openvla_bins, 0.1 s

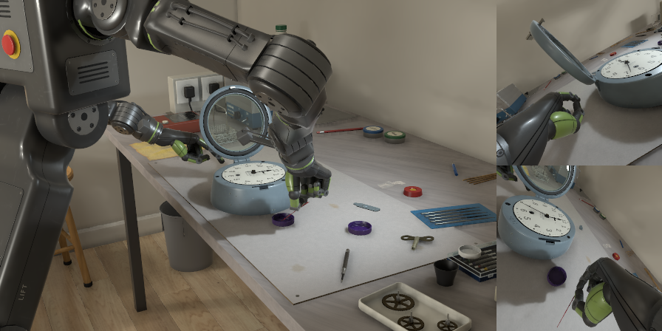R 106 90 1270, -1 94 35, 45 -31 84, 0, tips 18 39 106, 19 52 108, 7 44 67, -10 42 59, -22 40 54. L -128 13 1584, 40 89 22, -87 44 -23, 0, tips 33 -78 94, 29 -110 122, 5 -40 64, -10 -38 59, -22 -37 54. Base. Camera 554, -4 -94 -33

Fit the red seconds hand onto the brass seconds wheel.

123 131 121 127 114 122 1 128 128 128 128 128 128 128 128 128 128 128 128 128 128 128 128 128 128 128 128 128 0 128 128 128 128 128 128 128 128 128 128 128 128 128 128 128 128 128 128
